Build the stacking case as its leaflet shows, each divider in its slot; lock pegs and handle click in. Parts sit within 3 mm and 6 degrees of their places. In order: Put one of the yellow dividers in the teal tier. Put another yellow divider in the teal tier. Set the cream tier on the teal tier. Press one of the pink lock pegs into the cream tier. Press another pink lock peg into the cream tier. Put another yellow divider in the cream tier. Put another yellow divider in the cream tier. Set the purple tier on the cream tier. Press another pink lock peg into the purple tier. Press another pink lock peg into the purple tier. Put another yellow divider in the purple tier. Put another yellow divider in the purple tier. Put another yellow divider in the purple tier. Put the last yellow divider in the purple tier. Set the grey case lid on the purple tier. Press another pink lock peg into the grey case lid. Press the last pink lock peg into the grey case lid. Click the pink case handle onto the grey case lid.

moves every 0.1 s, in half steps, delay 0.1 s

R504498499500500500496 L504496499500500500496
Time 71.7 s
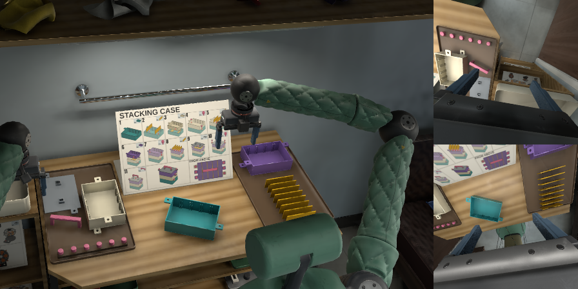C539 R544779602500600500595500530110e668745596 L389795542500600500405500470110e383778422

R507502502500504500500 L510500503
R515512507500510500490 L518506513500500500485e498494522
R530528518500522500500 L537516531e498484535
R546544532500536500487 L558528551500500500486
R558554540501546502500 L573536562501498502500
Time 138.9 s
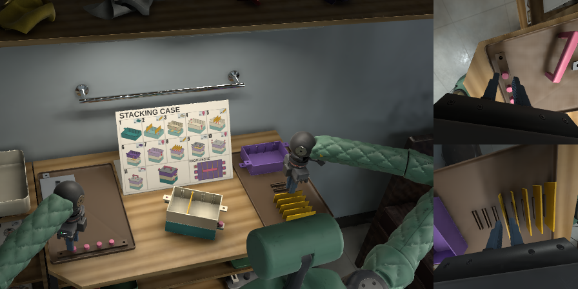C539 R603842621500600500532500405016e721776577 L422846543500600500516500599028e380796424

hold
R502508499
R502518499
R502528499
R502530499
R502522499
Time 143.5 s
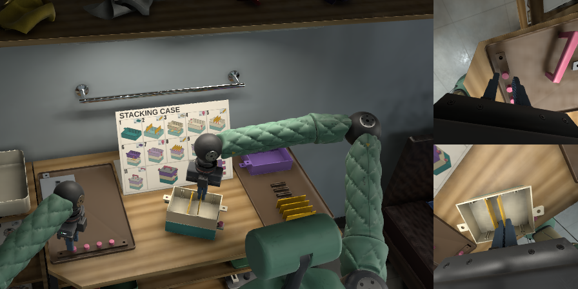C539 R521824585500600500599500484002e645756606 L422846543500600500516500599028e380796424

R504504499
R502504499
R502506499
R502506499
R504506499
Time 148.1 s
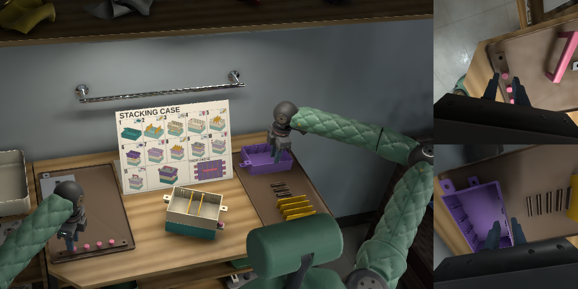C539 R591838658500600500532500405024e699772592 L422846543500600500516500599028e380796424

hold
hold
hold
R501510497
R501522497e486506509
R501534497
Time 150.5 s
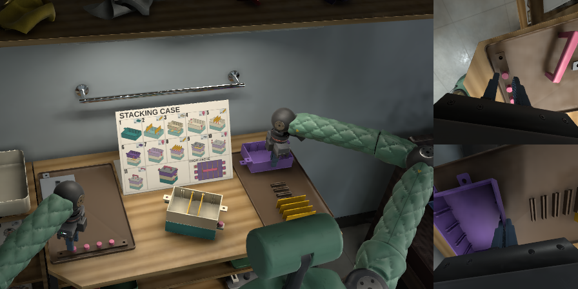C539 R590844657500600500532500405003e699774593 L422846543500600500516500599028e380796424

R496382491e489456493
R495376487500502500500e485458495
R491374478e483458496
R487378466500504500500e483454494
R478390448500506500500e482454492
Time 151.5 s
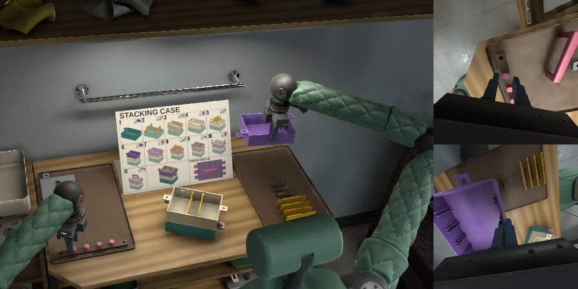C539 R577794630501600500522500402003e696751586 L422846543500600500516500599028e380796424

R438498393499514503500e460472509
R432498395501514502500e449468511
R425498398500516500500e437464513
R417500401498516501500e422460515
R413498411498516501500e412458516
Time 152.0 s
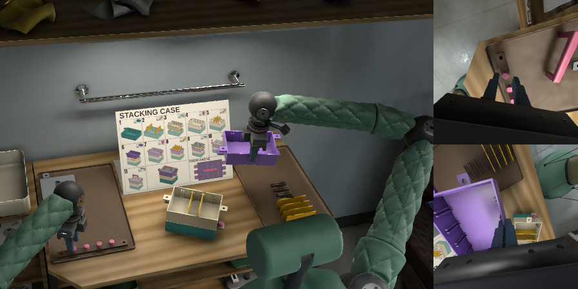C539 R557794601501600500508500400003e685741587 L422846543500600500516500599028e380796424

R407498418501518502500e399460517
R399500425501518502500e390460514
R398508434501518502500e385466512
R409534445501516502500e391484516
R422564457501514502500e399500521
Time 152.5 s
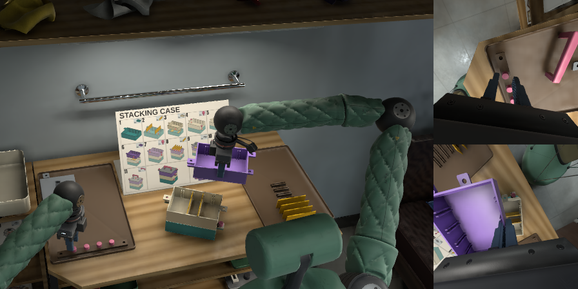C539 R530796581500600500491500400003e659729589 L422846543500600500516500599028e380796424

R450580474501510502500e424518525
R475582484e447528524
R491568493e465530522
R499552496e475526518
R501534497500502500500e479518512
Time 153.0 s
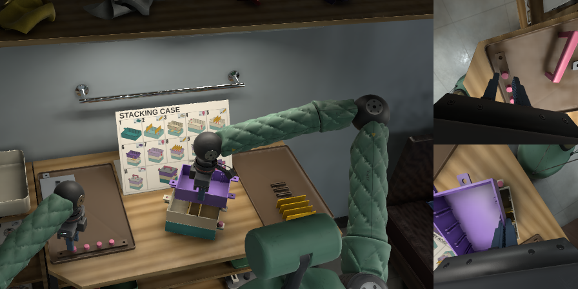C539 R520817575500600500485500401003e642732594 L422846543500600500516500599028e380796424

R501520497e485514510
R501508497e488510507
R502500499e491506505
Re493506505
hold
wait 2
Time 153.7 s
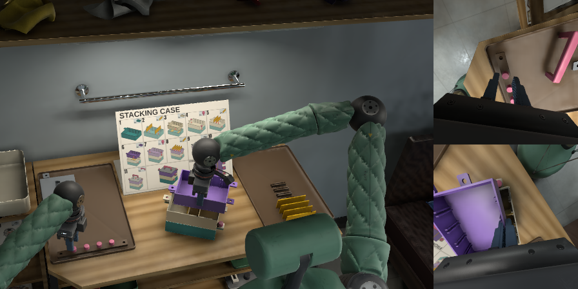C539 R519821575500600500484500401003e640734596 L422846543500600500516500599028e380796424

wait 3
R494498489
R483502479
R478504476
R481504479
R489504487
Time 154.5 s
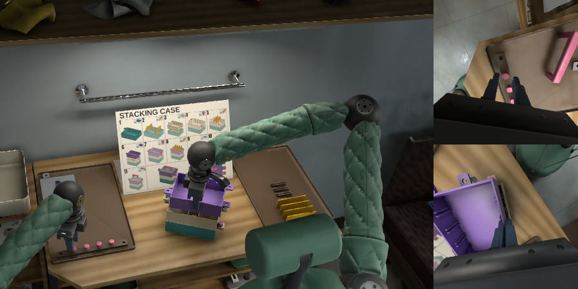C539 R515823571500600500484500401003e636734596 L422846543500600500516500599028e380796424

R499504496
R502506499
R502504499
hold
R503498497
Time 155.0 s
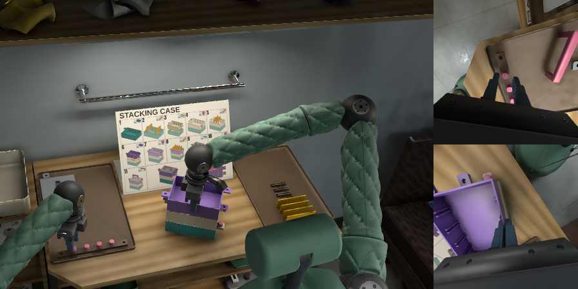C539 R514825571500600500484500401003e633734596 L422846543500600500516500599028e380796424

hold
hold
L502510499
L500524500
L499524498
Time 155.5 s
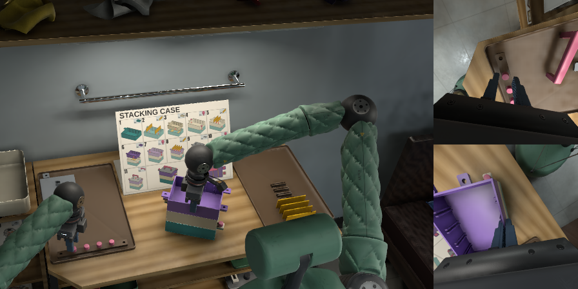C539 R514825570500600500484500401003e633734596 L422848543500600500516500599028e380796424

L501516497
L504508499
hold
hold
R502498499500498500521 L502496499500500500472
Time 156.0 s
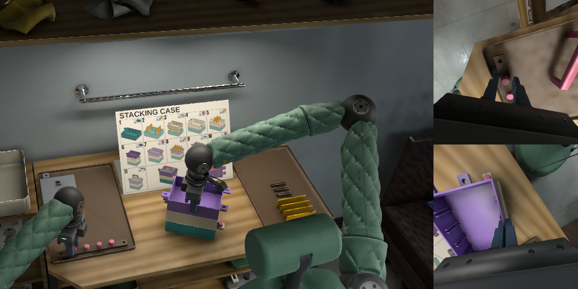C539 R514825570500600500484500401003e633734596 L422852543500600500516500599028e380797424

hold
R502498499500500500500
hold
hold
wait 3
R504482499e495494498 L502480499
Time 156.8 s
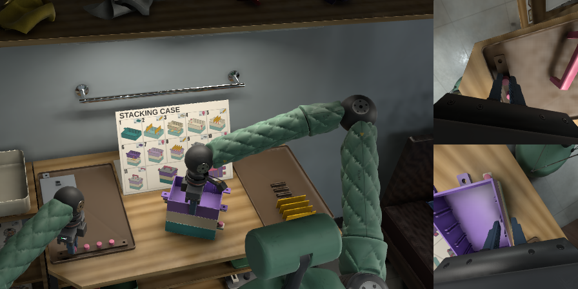C539 R514825570500600500485500401024e633734597 L422852543500600500516500599015e380797424

R504462499e502488493 L504462500
R512436504e517484489 L515434507
R528420513500496500500e536484488 L530414517
R563432530500490500500e570498493 L556410534
R594460544500486500497e598518499 L579420549498500501500e499434592
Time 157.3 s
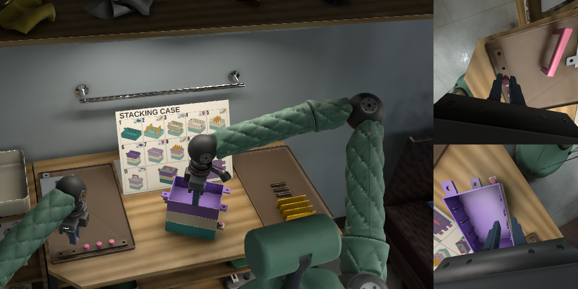C539 R517813572500600500486500401024e639730593 L425839545500600501516499599015e380793428

R610488554500484500500e610536503 L593432559e504428607
R612504554500484500500e605542501 L596444562e511432607
R609512551499484498500e604546497 L596452562e516438609
R606512549499482498500e603550491 L596450562e521436612
R607510551502482499500e601552485 L595452560e529440611
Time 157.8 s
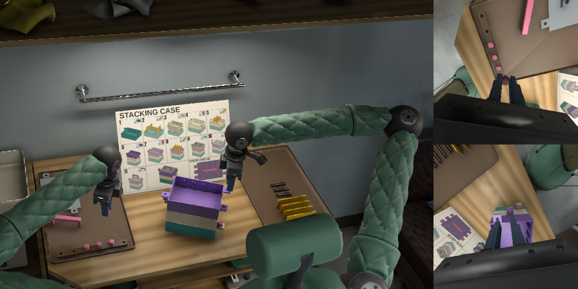C539 R545810586500600500501500400021e671738591 L449822561500600499516501599015e382775455

R612512552502484499500e604554480 L598450561e536442612
R612512552500484500497e600554475 L599450563e543444612
R609512551500484500500e592554472 L599456563e549448608
R610514553501484497500e588556467 L599468563e554454610
R607518551499484498500e583556464 L593486559e552468604
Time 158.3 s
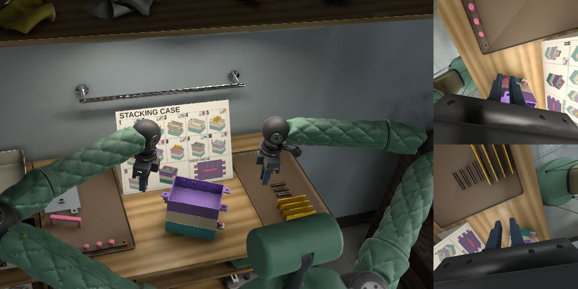C539 R575813600499600500517500401018e701752584 L476809579500600499516501599015e393758484

R603534551500484500500e577560466 L568524543502498499500e539492581
R594552544502486499500e566562471 L539558524e519516555
R570572533501490497500e546558480 L514564508e504528533
R544580520501492497500e525546493 L499552498e498526518
R525576510e511536502 L497538497
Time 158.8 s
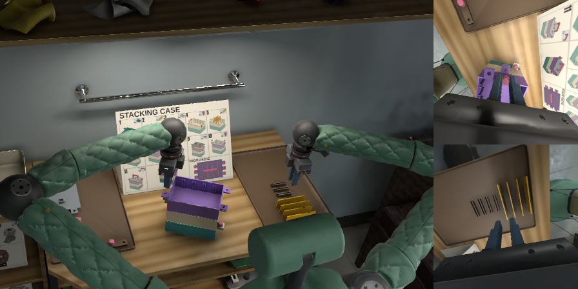C539 R601826613500600500530500405018e721768574 L492817589500600500515500599015e401756501

R510562505500498500500e503526507 L499522496
R504542500
R501522497 L499500498
R499508496
hold
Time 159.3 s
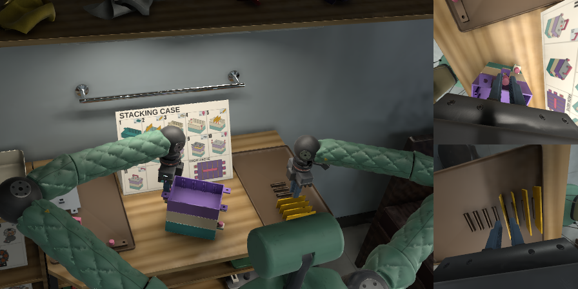C539 R606842615500600499533499405018e724775573 L492824589500600500515500599015e401758502

hold
hold
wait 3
R497496497 L494498496
hold
R497496497
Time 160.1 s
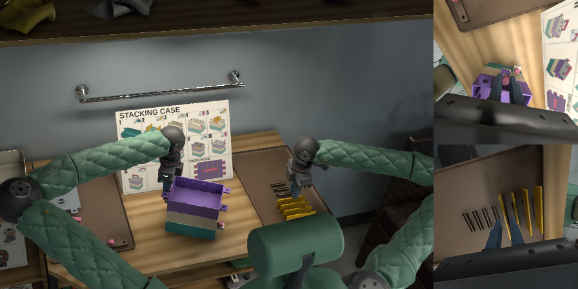C539 R605842615500600500533500405018e724775573 L491824589500600500515500599015e400758502

hold
hold
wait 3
L499500496
L501504497
L501506497
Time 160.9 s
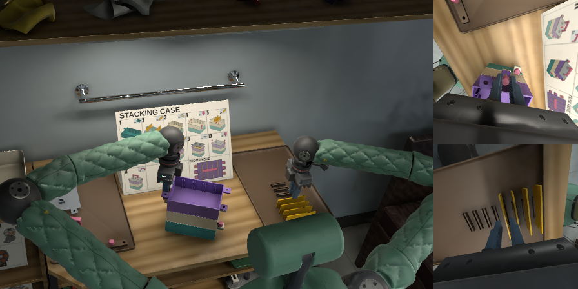C539 R605842615500600500533500405018e724775574 L491824589500600500515500599015e400758502

L501506497
L499506496
L499506496
L499504498
hold
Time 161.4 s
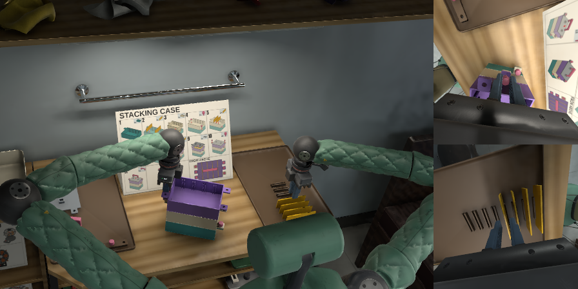C539 R605842615500600500533500405018e724775574 L491826589500600500515500599015e400759502

hold
L499506498
L499514496
L499516496
L499514498
L499514498
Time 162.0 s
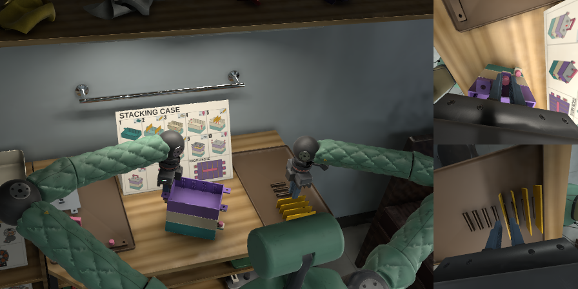C539 R605842615500600500533500405018e724775574 L491828589500600500515500599015e400761502

L499514498
hold
hold
L499500498
L499496496
L499494496
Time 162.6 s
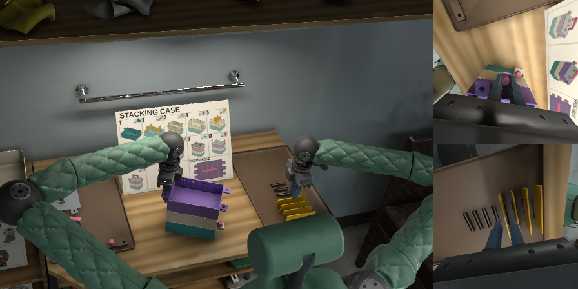C539 R605842615500600500533500405018e723775574 L492829589500600500515500599015e400761503

hold
hold
L501496497498498501508
L499498498494500500510
R499498498 L499500498494500500503e511496517
L499498498494500500500
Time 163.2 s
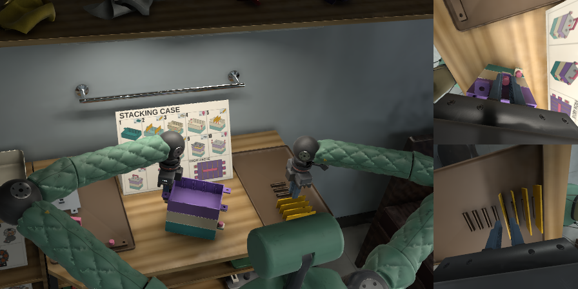C539 R605842615500600500533500405018e724775574 L492829589500600497515503599025e401760504

hold
hold
hold
hold
L496482500
L494460500
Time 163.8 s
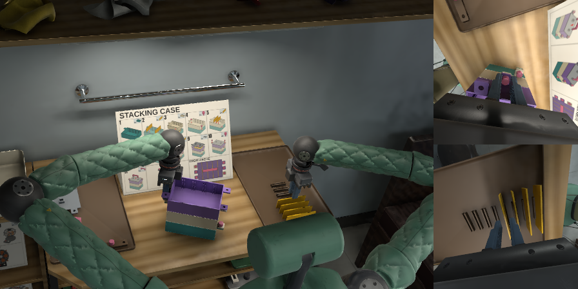C539 R605842615500600500533500405018e724775574 L492829589500600495515505599018e401760504

L492426497
L485406489500500500503e504470481
L455434461503500501500e480486448
L426488430504500500505e453524415
L410530414e442548398
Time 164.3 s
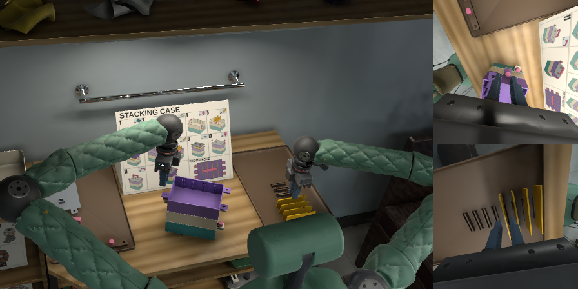C539 R605842615500600500533500405018e723775574 L487812585499600496515504599021e399755496

L410554414502500499500e447560398
L416560420502500499500e454566400
L418562420502500499504e458572394
L427566427502500499500e468568403
L438572438e478560419
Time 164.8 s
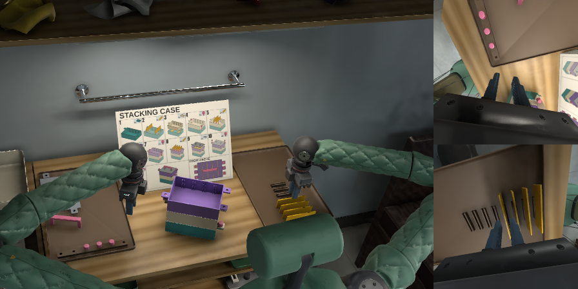C539 R605842615500600500532500405018e724775574 L463826563500600499515501599027e384771465

L455574455501500502500
L472566472
L489546487500500500500
L498526494
L501510497
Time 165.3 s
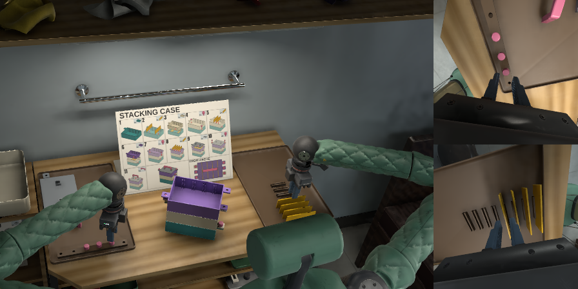C539 R605842615500600500532500405018e723775574 L452844553500600500515500599027e380784449

hold
hold
hold
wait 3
L504498499
hold
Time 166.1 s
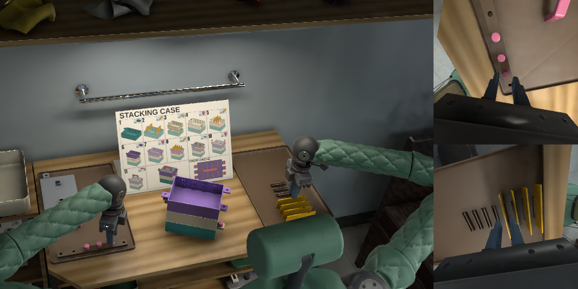C539 R605842615500600500533500405018e723775574 L452846553500600500515500599027e380785449

L502496499
hold
hold
L502512499
L502526499
L502526499
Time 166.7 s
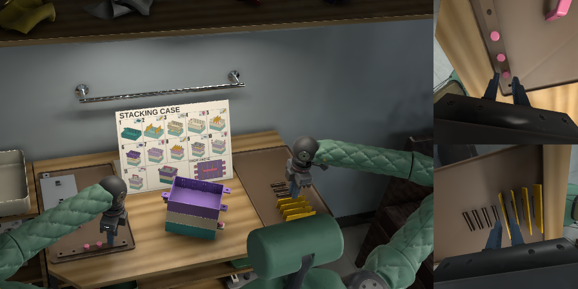C539 R605842615500600500533500405018e723775574 L452848553500600500515500599027e380785449

L501518497
L501508497
hold
hold
L501498497500500500473
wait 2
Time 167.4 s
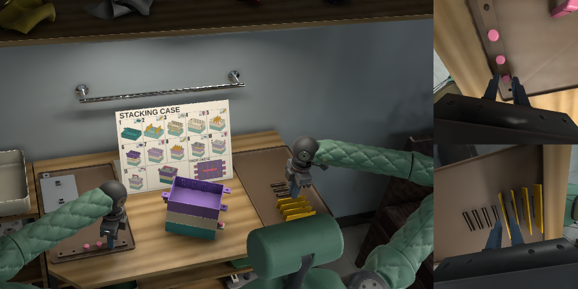C539 R605842615500600500533500405018e723775574 L452852553500600500515500599027e380786450

hold
hold
hold
L502482499e501488508
L504462499e504480509
L516434498
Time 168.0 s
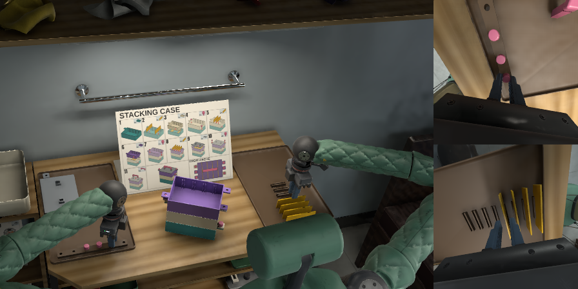C539 R605842615500600500533500405018e723775574 L452851553500600500515500599015e380786450

L535412495
L568414493
L597426491e517440566
L612444492500500500500
L619452493
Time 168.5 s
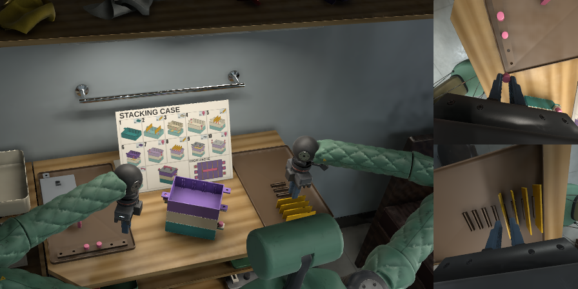C539 R605842615500600500532500405018e723775574 L466831552500600500515500599015e382775457

L620456501e537436604
L619458510e548428610
L619458521e559428617
L617456533e565434616
L609456544e573442614
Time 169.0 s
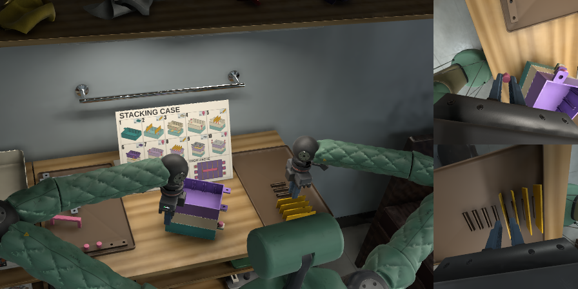C539 R605842615500600500533500405018e723775574 L498819554499600500515500599015e394756484

L605458552e578448610
L603458562e583454607
L595462569e583466599
L590474573e583476595
L582494569e579490590
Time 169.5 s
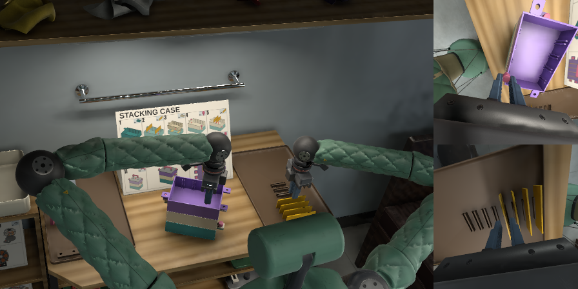C539 R605842615500600500533500405018e723775574 L528808569500600499515501599015e416740513

L557530549e555512573
L530562529e529530555
L511568511e512534538
L500554500
L499536496
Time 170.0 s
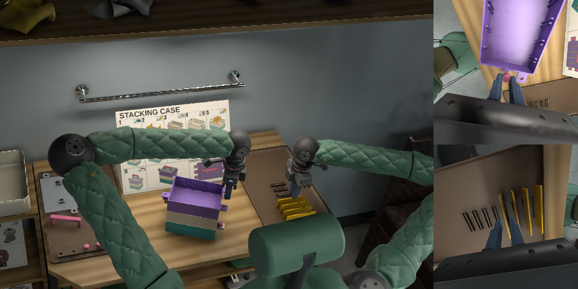C539 R605842615500600500533500405018e723774574 L542818582500600500515500599015e429742529

L499520496
L499506498
hold
hold
hold
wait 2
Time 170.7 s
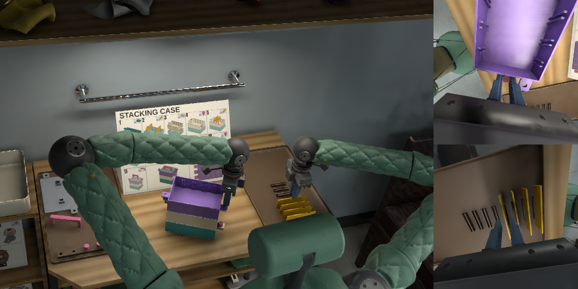C539 R605842615500600500533500405018e723775574 L542824582500600500515500599015e429745531

L499498496
L497498497
L497498497
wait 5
L499500496
L499504498500498500500
